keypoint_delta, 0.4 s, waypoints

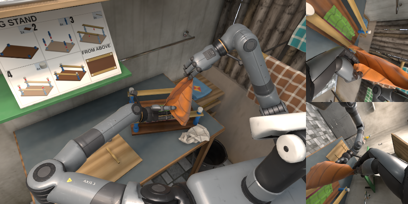R 186 495 648, -34 90 27, -78 -11 -61, 0, tips 14 47 123, 24 53 125, 6 54 127, -13 48 121. L 131 654 609, 98 -19 6, -13 -81 -57, 20, tips 17 -29 124, 25 -64 124, 6 -65 125, -14 -65 121. Base. Camera 1730, 5 71 70, 100 -7 0

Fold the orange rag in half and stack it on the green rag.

R500500500500500499500500499t507530485i499480491m500486492r500501500 L500500500499496498500504503t500500500i500500500m500500500r500500500 B500500500
